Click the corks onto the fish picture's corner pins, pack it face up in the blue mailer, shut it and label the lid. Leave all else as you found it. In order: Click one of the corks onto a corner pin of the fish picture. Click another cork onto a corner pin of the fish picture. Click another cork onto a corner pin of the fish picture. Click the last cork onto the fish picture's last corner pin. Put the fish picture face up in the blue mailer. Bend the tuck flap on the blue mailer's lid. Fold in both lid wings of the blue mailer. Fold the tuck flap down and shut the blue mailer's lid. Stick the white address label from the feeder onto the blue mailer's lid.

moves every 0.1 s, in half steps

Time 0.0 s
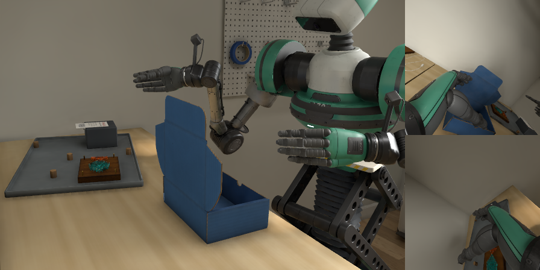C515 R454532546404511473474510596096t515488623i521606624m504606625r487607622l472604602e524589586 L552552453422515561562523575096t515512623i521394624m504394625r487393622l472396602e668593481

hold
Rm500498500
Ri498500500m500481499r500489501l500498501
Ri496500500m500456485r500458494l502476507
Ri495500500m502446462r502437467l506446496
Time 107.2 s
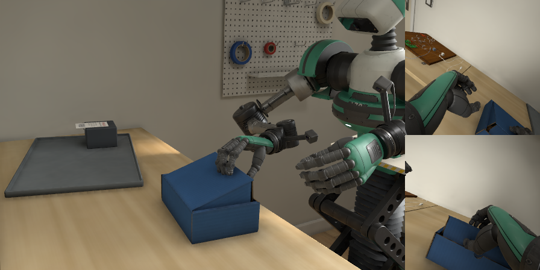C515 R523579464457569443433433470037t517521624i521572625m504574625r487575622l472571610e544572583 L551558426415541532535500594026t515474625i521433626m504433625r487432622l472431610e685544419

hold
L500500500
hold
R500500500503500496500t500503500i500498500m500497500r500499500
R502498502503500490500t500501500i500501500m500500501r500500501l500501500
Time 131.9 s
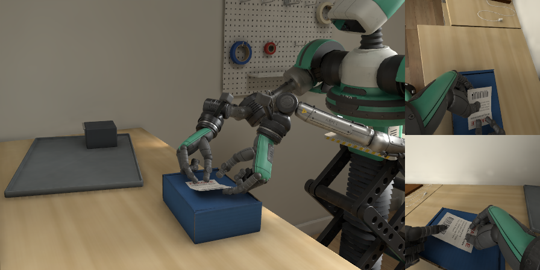C515 R502584474524576440408499461005t516533624i515562625m506544574r490540566l478539560e548565588 L515580459418555514470437571015t515474624i515432625m507456574r490460566l478460558e628561459

Ri498504501 Ll501500501
Rt496497500 L498502498
hold
Rt496497500 L499502496l500501501
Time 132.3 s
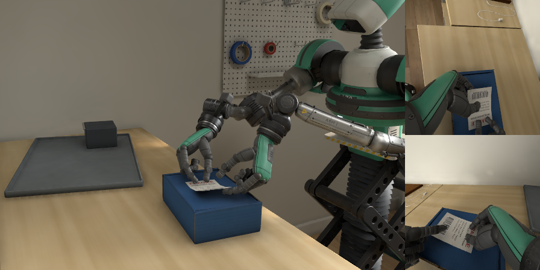C515 R501584474524576439408499462005t515533624i515561625m506544574r490540566l478539560e548565588 L515580459418555514470437571015t515474624i515432625m507456574r490460566l479460559e628561459

Rt497498500 L499500494
Rt499506499i500496499m500500499r500500499l500500499 L505496483
Rt501512497i502490497m500500497r500500497l501500497 L511490469
Rt501517494i502485494 L512484459498502502500
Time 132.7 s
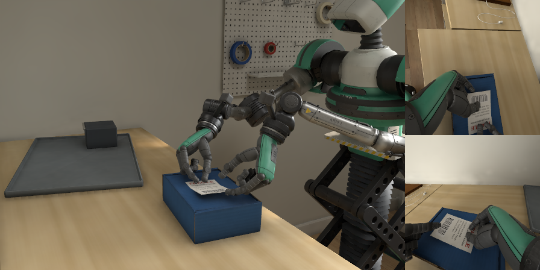C515 R501584474524576440408499462000t517540623i517556623m506544572r490540564l479539558e548565588 L517579455418555514470437572015t515474624i515432625m507456574r490460566l478461560e629561458

Rt500511496i502489496m500500497r500500497l501501497 L513478455496504501500
Rt498501500i500498500m500500497r500500497l501500497 L508472461490512500500
Rt498497501i499502501m500500497r500500497l500500498 L503466466484522500500
Ri499502501m500500497r500500497l500500498 L499472469480526499500
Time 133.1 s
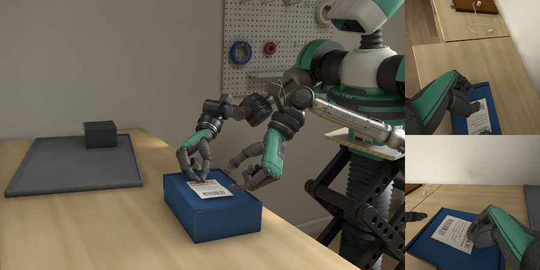C515 R501584474524576440408499462000t517542622i517554623m506544569r490540561l479539555e548565588 L519573447419556519479443580015t515474624i515432625m507456574r490460566l478461560e633558455

Rm500500497r500501498 L495480467478528499500
Rt498497501i499503501m500500497l500501499 L493490465478530499500e514482486
Rt498496502i499504502m500500499r499502499 L496498463478528499500e516484486
Rt498495502i499505502m500500501r499501500 L496500463478528499500
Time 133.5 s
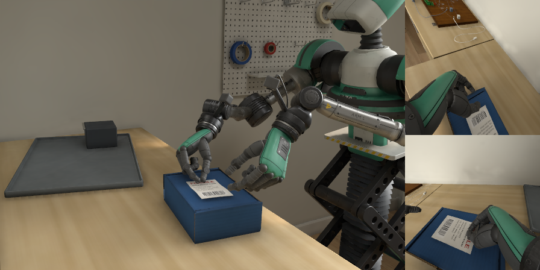C515 R501584474524576440408499462000t517541622i517554623m506544566r490541559l479540554e548565588 L518571441424560525494455589015t515474624i515432625m507456574r490460566l478461560e636554452

Ri499506502m500499502r500500501l500500501 L496500463478528499500
Rt498495501m500499503r500500502l500499502 L495502465480530499500
Ri499506502m500500503r500500503l501499502 L495508465478528499500
Rt498494501l501500502 L495522467478528499500
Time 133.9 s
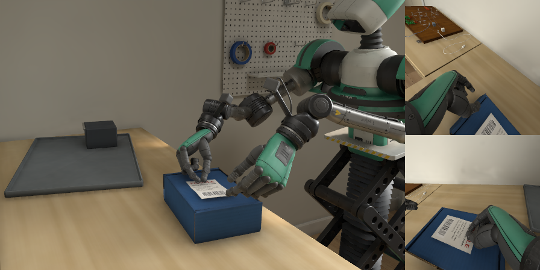C515 R501584474524576440408499462000t518540623i517554623m506543569r490541561l478540555e548565589 L517571434430565531514470594015t515474624i515432625m507456574r490460566l478461560e638552451

Ri499507502m500500502r500500502 L494538471478528499500
Rl500500501 L496554475484522500500
L499564480490514500500
Ri499506502m500500501r500499501l500499501 L500566486494508501500
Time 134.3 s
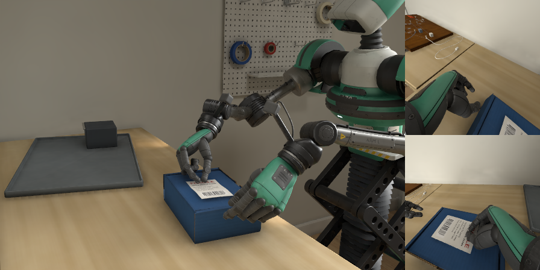C515 R501584474524576440408499462000t518538623i517554623m506543571r490541563l479540557e548565589 L517584428436569534530482594015t515474624i515432625m507456574r490460566l478461560e639555451

Rt498499501i499504502 L501564492
R503512492i499503501m500500498r500500499l500500499 L495546505500500500500e499510504
R506510485r500501498l501501498e500492490 L492530515
R512510474i499505501r500501498 L492512513
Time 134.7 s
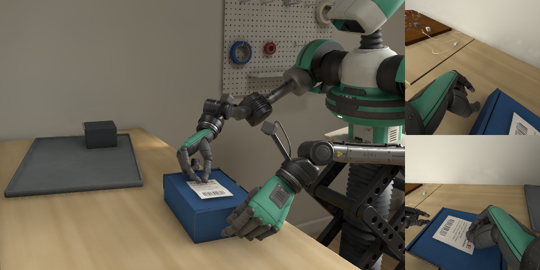C515 R502584472524576440408499462000t518539623i517554623m506544570r490541562l479540556e548564588 L516592430436569534531483594015t515474624i515432625m507456574r490460566l478461560e639557452

R516510464t497497501i499505502
R518512460t497496501
R518512460t498496501m500500501r500500501l500500501
R516512460
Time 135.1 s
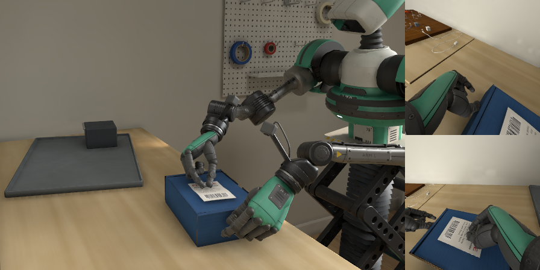C515 R505584465524576440408499462000t515539623i516556624m506543570r490541562l479540556e550562582 L516592430436569533530483594012t515471624i515432625m507456574r490460566l478461560e639558453

R519514458i499504501r500499501
R519514458t499496501m500500501r500499501l500500501
R518516464e510484471 Lt501504501
R510514477t498498501m500500501r500500501e505486483 Lt501505501
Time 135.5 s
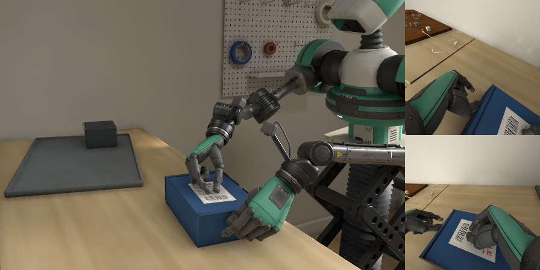C515 R508584458524576440408499462000t516537623i516557624m506543571r490540563l479540557e552558575 L516592430436569534530483594012t515471624i515432625m507456574r490460566l478461560e639558453

Rm500500501 Lt501505501
Lt501506501
Rl500499501
R502512498m500500501 Lt500507501
R503502496
R503490494 Lt500508501
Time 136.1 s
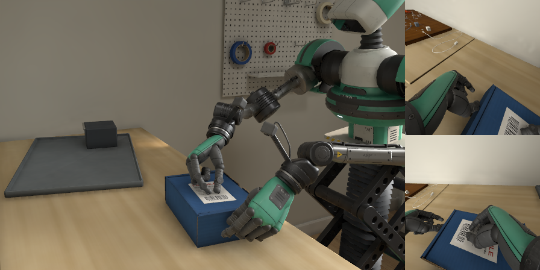C515 R508584457525576440408500462000t516537624i516557624m507543572r490540564l478539558e552557574 L516592430436569534530483594013t515472624i515432625m507456574r490460566l478461560e639557453

R507488481t499496500e500480484
R512490472t500496501i500502501m500500502r500500502l501500501e504470476
R512500476t500497500e505476479 Lt501503501
R506512489e502490490
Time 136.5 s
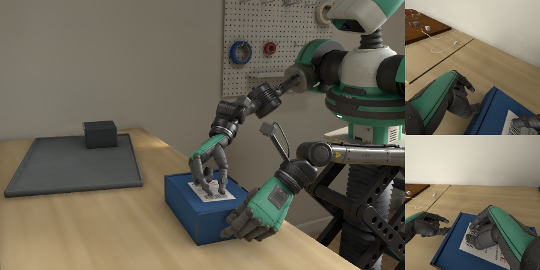C515 R510582453525577441408500462005t515533624i516561626m507543574r490540565l479539559e553553570 L516592430436569534531483594018t515477625i515432625m507456574r490460566l478461560e639557453

R500518498e500498498 Lt501501501
R498516502e498498502 Lt500500501
R500516502i499502500 Lt500499500
hold
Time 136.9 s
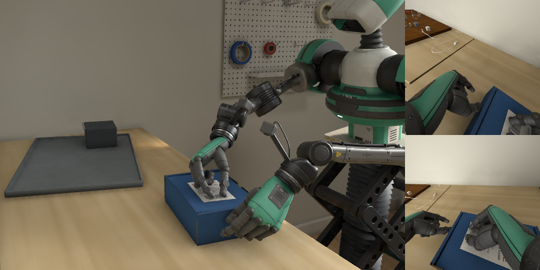C515 R510584452524576440408499462005t516532624i516560625m507543575r490540566l479539559e552552570 L516592430436569534531483594017t515476625i515432625m507456574r490460566l478461560e639557453

hold
Lt500499499
R500514502t499497500i498505500 L498500500t500501499i500498500
R500498502t499490501i498512500 L498486500t500506499i500493500
R500480502t498482501i497520500e489480504 L500468498t500508500i500492500
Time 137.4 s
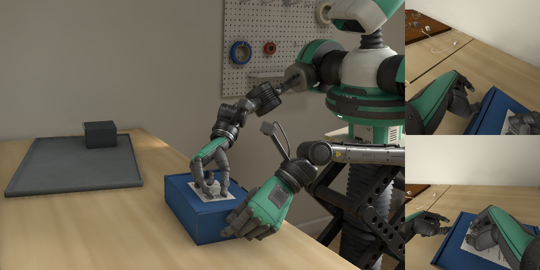C515 R511584452525576440408500461009t515529624i516563625m507543575r490540566l479539559e552552570 L516591430436569534531483594018t515476624i515430625m507456574r490460566l478461560e639557453

R497456510t499483500i498521500e480474513 L509452491
R497436522t500493500i500508500e474478524 L523442483t500506500
R497438546t501500499i501498500e464492547 L543442470t500503500
R494442568 L557446458t500501500
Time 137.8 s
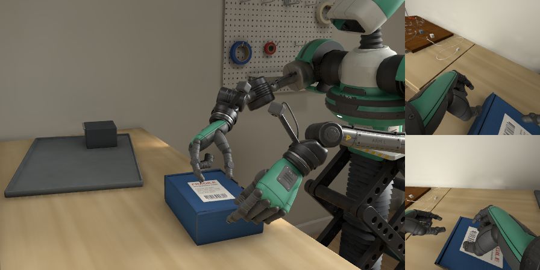C515 R510573457524576440408500462031t515516624i514580625m507543575r490540566l479539559e547548576 L521580427436569533530483594029t515484624i515424625m507456574r490460566l478461560e643553450

R492450582i501497500 L562452451t500499500
R491450586t500501500 L562452449
R491452584e477508571 L562454451
R491452582 L562456455
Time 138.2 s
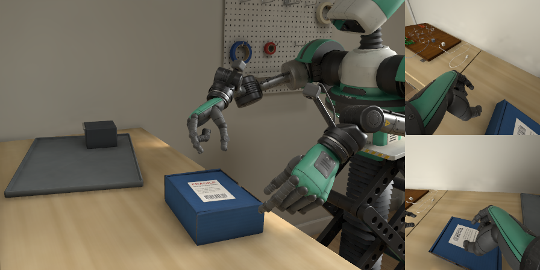C515 R508564472524576440407500462028t515517624i515577625m507543575r490540566l479539559e540549592 L532572417436570533530483594028t515483624i515424625m507456574r490460566l478461560e654548446

R494462566 L548464463
R495472546 L535474473
R496486524 L516486486
L505496495
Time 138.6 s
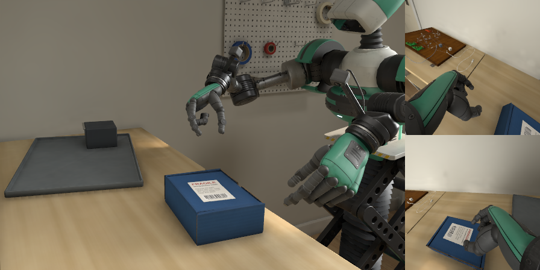C515 R507556484525576440408500462028t515518624i515577625m507543575r490540566l479539559e538549601 L541565410436569534530483594028t515483624i515424625m507456574r490460566l478461560e659545445

hold
R500500500
hold
hold
L502500502
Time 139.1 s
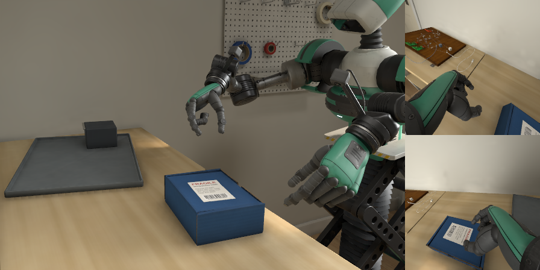C515 R507556484525576441408500462028t515518624i515577625m507543575r490540566l479539559e538549601 L541565410436570534530482594028t515483624i515424625m507456574r490460566l478461560e659545445

hold
L502500502
hold
hold
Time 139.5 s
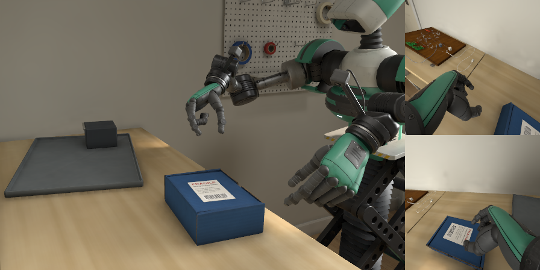C515 R507556484525576441408500462028t515518624i515577625m507543575r490540566l479539559e538549601 L542565410436570534530482594028t515483624i515424625m507456574r490460566l478461560e659545445

hold
hold
hold
hold
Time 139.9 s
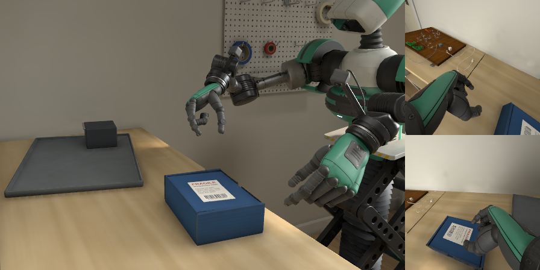C515 R507556484525576441408500462028t515518624i515577625m507543575r490540566l479539559e538549601 L542565410436570534530482594028t515483624i515424625m507456574r490460566l478461560e659545445

done
